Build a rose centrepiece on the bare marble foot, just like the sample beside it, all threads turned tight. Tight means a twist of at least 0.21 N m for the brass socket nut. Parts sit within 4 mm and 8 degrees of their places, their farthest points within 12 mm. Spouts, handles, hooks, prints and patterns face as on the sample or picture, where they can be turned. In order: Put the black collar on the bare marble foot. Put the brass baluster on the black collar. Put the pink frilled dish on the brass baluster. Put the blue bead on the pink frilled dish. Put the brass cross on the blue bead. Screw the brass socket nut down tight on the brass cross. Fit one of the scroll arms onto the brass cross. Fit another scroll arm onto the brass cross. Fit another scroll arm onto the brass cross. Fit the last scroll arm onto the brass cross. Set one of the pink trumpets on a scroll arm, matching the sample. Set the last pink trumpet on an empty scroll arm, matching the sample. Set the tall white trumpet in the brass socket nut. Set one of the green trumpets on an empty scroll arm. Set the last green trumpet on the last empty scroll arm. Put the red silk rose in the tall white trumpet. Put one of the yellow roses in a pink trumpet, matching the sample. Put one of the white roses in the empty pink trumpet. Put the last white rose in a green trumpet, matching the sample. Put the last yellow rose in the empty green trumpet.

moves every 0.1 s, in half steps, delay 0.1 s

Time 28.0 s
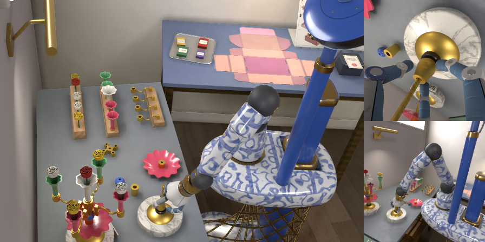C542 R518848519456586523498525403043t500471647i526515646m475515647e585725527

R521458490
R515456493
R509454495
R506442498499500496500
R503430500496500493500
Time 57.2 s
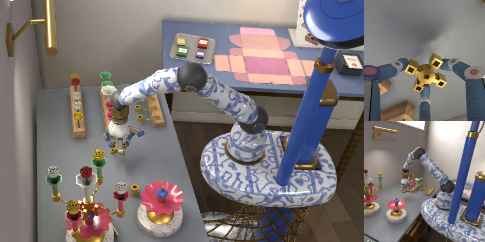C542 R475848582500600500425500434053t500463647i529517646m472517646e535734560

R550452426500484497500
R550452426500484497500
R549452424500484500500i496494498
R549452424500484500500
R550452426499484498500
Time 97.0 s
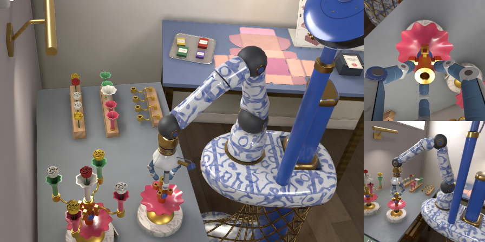C542 R516818520500600500433500426037t500473646i523513646m477513647e575712556

R500500500500396500500e498500501
R500500500500396500500
R500500500500396500500
R500498500500396500500
R500498500500396500500
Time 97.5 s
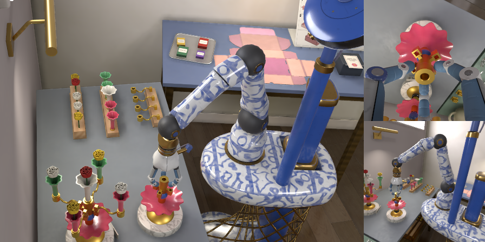C542 R516818520501600500525499403037t500473646i523513646m477513647e574712558

R500500500501396502500
R500500500501396502500
R501500502500398500500
R500500500500398500500
R500500500500398500500
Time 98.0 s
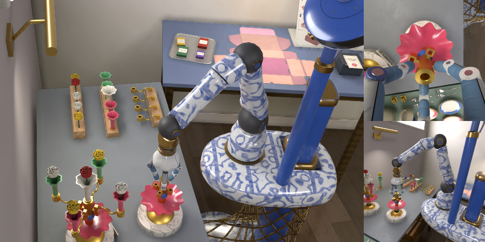C542 R516818520500600500597500477037t500473646i523513646m477513647e572712560

R500498500500412500500
R500498500500434500500
R500500500500464500500
hold
hold
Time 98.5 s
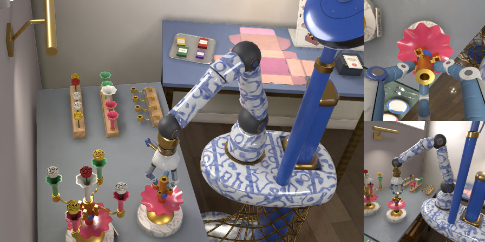C542 R516818520501600500596499527037t500473646i523513646m477513647e572712561

Rt500502500i498499500m504499499
Rt500504500i496498500m506497499
Rt500504500
Rt500504500i496498500m504498500
Rt500504500i496497500m500501500
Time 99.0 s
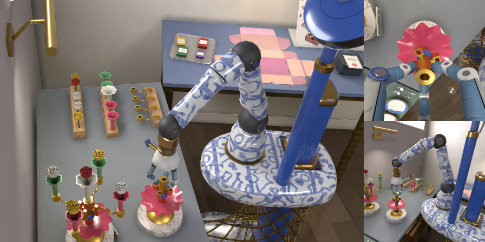C542 R516818520501600500596499527029t500477646i520512647m480511647e572712561

Rt500504500i501500500m499501500
Rt500501500i498499499m503499499
Rt500507497i489494495m513493495
Rt500513493i480488489m521488489
Rt500515492i478488487m522487487
Rt500512495i482491491m518490491
Rt500511495
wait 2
R500504500
R500510500500506500500
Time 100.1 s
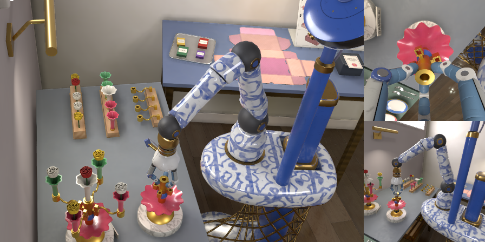C542 R516818520501600500596499527025t500480646i518510646m482510646e571712561

R498510501500534500500t500512494i481491490m519490490
R498508501500566500500t500514493i479490489m521489488e505502488
R500508500500580500500t500516492i477488487m523487486
R500508500500584500500i476488486m525487485
R500508500500584500500t500517492m524487486
